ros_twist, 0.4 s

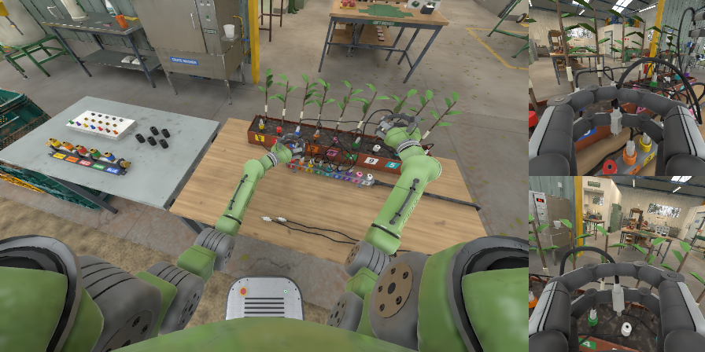R 656 -471 1105, 99 -11 -7, -10 -98 18, 0, tips 18 -6 130, 18 4 130, -18 12 129, -18 -10 128. L 674 -157 976, 64 -77 0, -77 -64 0, 0, tips 17 7 129, 18 -6 131, -18 -12 129, -18 12 127. Base. Head 0 55. Camera 106 -1 1521, 57 0 -82, 0 -100 0

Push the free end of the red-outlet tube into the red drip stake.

right_twist: {linear: {x: 0.052, y: 0.097, z: 0.009}, angular: {x: 0.32, y: -0.24, z: -0.02}}
right_gripper: {position: 0.000}
right_thumb: {thumb_x: 0.000, thumb_y: 0.000, thumb_z: 0.000}
right_index: {index_x: 0.000, index_y: 0.000, index_z: 0.000}
right_middle: {middle_x: 0.000, middle_y: 0.000, middle_z: 0.000}
right_ring: {ring_x: 0.000, ring_y: 0.000, ring_z: 0.000}
left_twist: {linear: {x: 0.015, y: 0.012, z: -0.107}, angular: {x: 0.01, y: 0.01, z: 0.09}}
left_gripper: {position: 0.000}
left_thumb: {thumb_x: 0.000, thumb_y: 0.000, thumb_z: 0.000}
left_index: {index_x: 0.000, index_y: 0.000, index_z: 0.000}
left_middle: {middle_x: 0.000, middle_y: 0.000, middle_z: 0.000}
left_ring: {ring_x: 0.000, ring_y: 0.000, ring_z: 0.000}
cmd_vel: {linear: {x: 0.000, y: 0.000}, angular: {z: 0.000}}
head: {pan: 0.00, tilt: 0.00}
